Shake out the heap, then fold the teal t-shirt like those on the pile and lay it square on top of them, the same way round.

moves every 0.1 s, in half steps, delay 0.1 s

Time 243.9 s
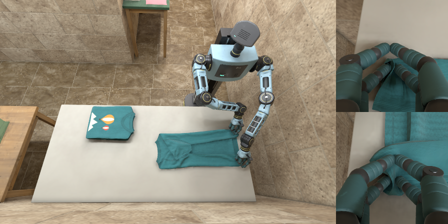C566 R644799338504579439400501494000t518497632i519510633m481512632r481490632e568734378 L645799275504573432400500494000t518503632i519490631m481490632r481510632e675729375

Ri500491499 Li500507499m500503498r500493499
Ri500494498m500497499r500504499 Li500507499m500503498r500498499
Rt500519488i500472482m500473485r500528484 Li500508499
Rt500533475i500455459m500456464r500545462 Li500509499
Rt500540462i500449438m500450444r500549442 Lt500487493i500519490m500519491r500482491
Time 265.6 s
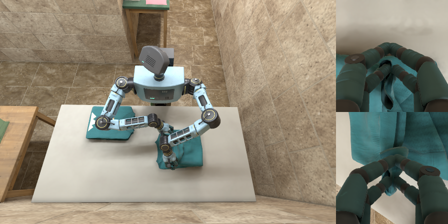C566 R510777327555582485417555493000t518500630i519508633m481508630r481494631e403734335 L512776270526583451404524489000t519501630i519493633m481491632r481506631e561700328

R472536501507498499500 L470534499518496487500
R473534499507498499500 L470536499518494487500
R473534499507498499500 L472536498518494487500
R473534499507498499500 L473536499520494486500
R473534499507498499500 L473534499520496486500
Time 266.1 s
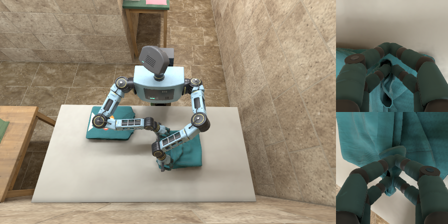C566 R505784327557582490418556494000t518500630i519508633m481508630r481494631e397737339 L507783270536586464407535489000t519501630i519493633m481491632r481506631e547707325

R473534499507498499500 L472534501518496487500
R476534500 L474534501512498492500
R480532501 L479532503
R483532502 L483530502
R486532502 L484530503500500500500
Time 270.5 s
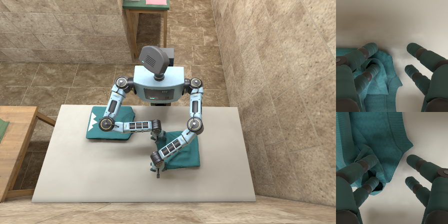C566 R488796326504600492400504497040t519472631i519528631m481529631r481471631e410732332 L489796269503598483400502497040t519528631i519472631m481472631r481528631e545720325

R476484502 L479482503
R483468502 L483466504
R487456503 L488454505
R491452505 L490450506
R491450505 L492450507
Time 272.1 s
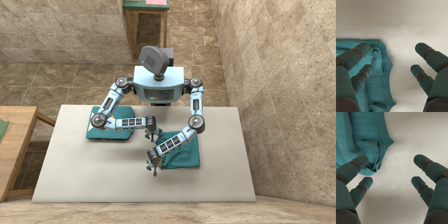C566 R480777324504599488400504497081t519450632i519547632m481548632r481452632e401722334 L488777272502598478400501498081t519550632i519453632m481453632r481547632e551708325

R466416476484502503500 L562414547487502500500i500489499
R468416475483502502500 L560414546487502500500
R468416475484504503500 L559414544486502499500
R468416475484504503500 L560414546486502499500
R468416478484504503500 L562414544486502499500
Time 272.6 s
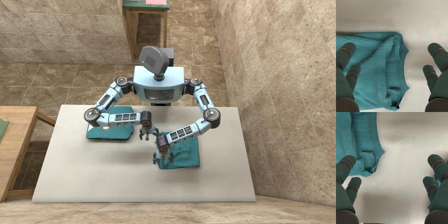C566 R473760319503597477400502499100t519442631i519558632m481557631r481443631e396712337 L501760281501595468400501499099t519558632i519442631m481442631r481558631e569696331

R466416476483502502500 L562414544487502500500
R469416476483502502500 L561414543486502502500
R468414475484502503500 L559414544486502502500
R468414475484502503500 L559414544486502499500e563472552
R466414476484504503500 L560414546486502499500e560474554
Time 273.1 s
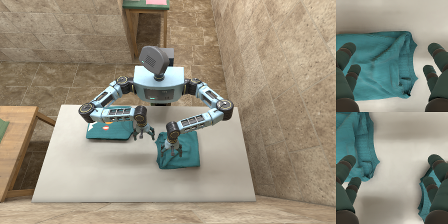C566 R466742313501594466400501500100t519442631i519558631m481557631r481442631e391705341 L513742289499591458400500501099t519558631i519442631m481442631r481558631e585689341

R466416476483504502500 L560414546486502499500e557480557
R468416475483504502500 L560414546487502500500e557488557
R469416476483502502500 L561414543487500500500e552492558
R470420478486502502500 L556420541487500500500
R477442485489502502500 L542442530
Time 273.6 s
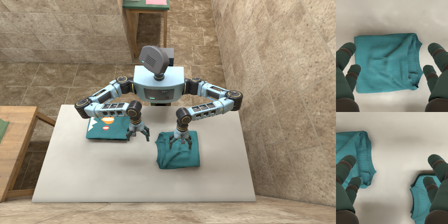C566 R460725307500590455400500502100t519442631i519558631m481557631r481442631e388699345 L525725298498586449400499502099t519558631i519442631m481442631r481558631e597686354

hold
L509488508499500498500
hold
hold
hold
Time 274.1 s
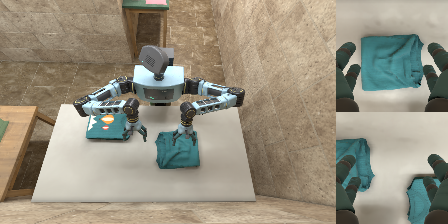C566 R458721306499588453400500502100t519442631i519558631m481557631r481442631e388698346 L528721299499585448400500502099t519558631i519442631m481442631r481558631e599686357

R518524511504498499500t500512500i500489500m500488500r500512500 L490524495504500499500t500489500i500512500m500511500r500488500
R534550518511498498500 L479548484511498498500
R548570522516498497500t500511500i500490500m500488500r500512500 L472570477517498498500t500490500i500511500m500511500r500489500
R551578522517498498500t500511500i500490500m500488500r500512500 L468576472519498497500t500490500i500511500m500511500r500489500
R553578525517498498500t500511500i500489500m500488500r500512500 L469578474519498497500t500489500i500511500m500511500r500489500
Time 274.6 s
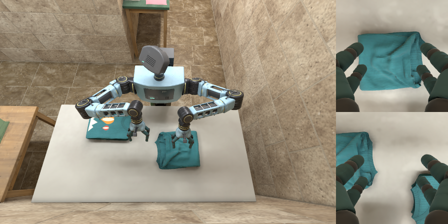C566 R464730309500591459400501502073t519457631i519546632m481544631r481456631e392701342 L524730296500589455400501501073t519544632i519455631m481455631r481545631e595687351

R553576528517496498500t500504500i500490500m500495500r500505500 L469576476517498498500t500499500i500501500m500500499r500499500
R553576528517496496500t500504500i500496500m500495500r500505500 L469576476517498498500t500489499i500519498m500519498r500481498
R552578527517498496500i500496500e535526473 L471576475518498500500t500496500i500504500m500504500r500496500e452518454
R552578527517498496500t500508499i500489499m500488499r500512499 L469578474520498499500i500502500m500503500r500497500
R552578527517498498500t500501500i500497500m500499500r500501500 L469578474519498497500t500501500r500503500
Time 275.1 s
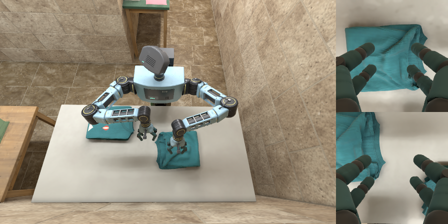C566 R475746314502596471400502500053t519466631i519535632m481534631r481466631e399706336 L518746291503595467400503500052t519535632i519467631m481466631r481533631e586691341

R552578527516496497500t500499500 L471578475517498498500i500498500m500499500r500502500
R552578527516496497500i500503500 L469576476517498498500
R552576527517498496500 L469576476517498498500
R552576527517498496500 L468578475517498498500
R552576527517498496500 L469578474517498498500
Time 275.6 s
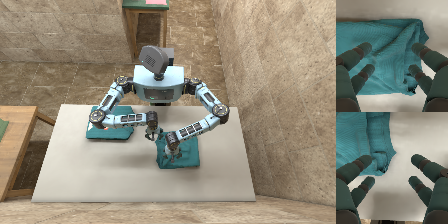C566 R486762319504598483400504499053t519465631i519535631m481535631r481465631e408713331 L512762285505598481400505499054t519535631i519465631m481465631r481535631e576697333

R552578527516496497500 L469578474517498498500
R552578527516498497500 L471576475517498498500
R552578527516498497500 L469576476517498498500
R552578527517498496500 L471578475517498498500
R549576524516498497500 L471576475517498498500
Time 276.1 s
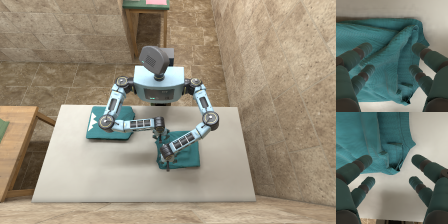C566 R497778324506600495400505498054t519465631i519535631m481535631r481465631e418722328 L505778280507600494400507498054t519535631i519465631m481465631r481535631e563707327

R534566518511498498500 L479566484513498500500
R518554511 L486554493
R505546506 L494546500
R500542503 L497542503
R497542503 L498542501
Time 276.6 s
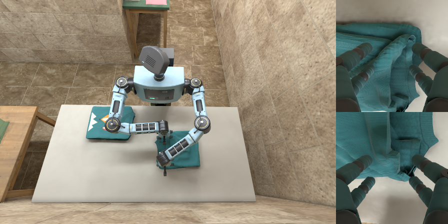C566 R501790326506600500400506497054t519465631i519535631m481535631r481465631e422729328 L502790277507600500400507497054t519535631i519465631m481465631r481535631e556715325

R496540501 L497540503
R490532501 L493530504
R484520503 L485520505
R479512503 L481510503
R479508503 L479508503
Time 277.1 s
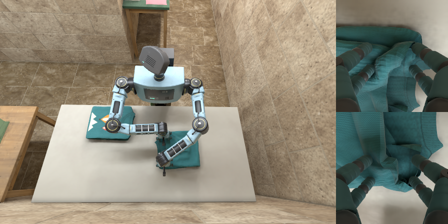C566 R499796326507600500400507497054t519465631i519535631m481535631r481465631e420731329 L500796277507600500400507497054t519535631i519465631m481465631r481535631e553718325

R477508501 L477506501
R477508501 L477508501
R477506501 L479506503
R477506501 L479508503
R480508501 L481508503
